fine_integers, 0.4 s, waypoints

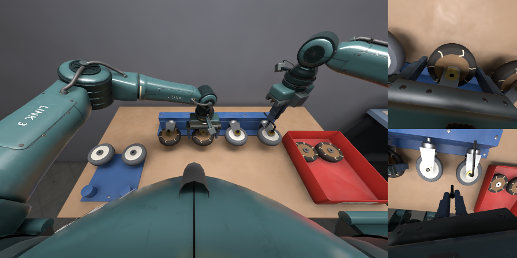R 433 -279 231, 0 0 -100, 33 -94 0, 12. L 459 -40 83, 0 -1 -100, 0 100 -1, 110. Base. Head 0 50. Camera 106 0 548, 64 0 -77, 0 -100 0
43284,-27879,23131,30958,5286,16,1201,45945,-3984,8302,-10,31378,-118,10985,0,0,0,10,8713

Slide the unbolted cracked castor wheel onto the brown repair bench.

43277,-27878,23142,30959,5286,18,0,45939,-4000,8054,-9,31370,-117,8585,0,-2,0,32,8708
